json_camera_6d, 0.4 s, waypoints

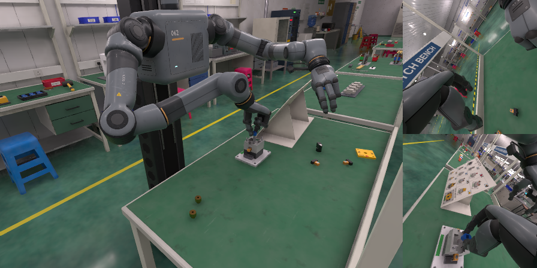R 196 -11 807, 6 89 46, 91 -24 35, 2, tips 16 32 123, 24 57 125, 6 45 64, -13 42 57. L 412 -91 728, 30 94 15, 29 -24 93, 61, tips 17 -8 124, 27 -85 125, 6 -85 125, -13 -40 66. Base. Camera 1163, -5 -89 -46
{"right": {"position": [0.196, -0.011, 0.807], "rotation": [-0.417, -0.399, 0.817, 0.907, -0.239, 0.346], "gripper": 0.002, "thumb": [0.016, 0.032, 0.123], "index": [0.024, 0.057, 0.125], "middle": [0.006, 0.045, 0.064], "ring": [-0.013, 0.042, 0.057]}, "left": {"position": [0.412, -0.091, 0.728], "rotation": [-0.911, 0.231, 0.342, 0.287, -0.240, 0.927], "gripper": 0.061, "thumb": [0.017, -0.008, 0.124], "index": [0.027, -0.085, 0.125], "middle": [0.006, -0.085, 0.125], "ring": [-0.013, -0.040, 0.066]}, "base": [0.000, 0.000, 0.000]}

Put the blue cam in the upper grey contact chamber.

{"right": {"position": [0.195, -0.009, 0.808], "rotation": [-0.418, -0.403, 0.814, 0.907, -0.238, 0.348], "gripper": 0.000, "thumb": [0.019, 0.042, 0.121], "index": [0.023, 0.048, 0.122], "middle": [0.006, 0.045, 0.063], "ring": [-0.014, 0.043, 0.056]}, "left": {"position": [0.412, -0.091, 0.728], "rotation": [-0.911, 0.231, 0.342, 0.287, -0.240, 0.927], "gripper": 0.061, "thumb": [0.017, -0.007, 0.124], "index": [0.027, -0.085, 0.125], "middle": [0.006, -0.086, 0.125], "ring": [-0.013, -0.040, 0.066]}, "base": [0.000, 0.000, 0.000]}
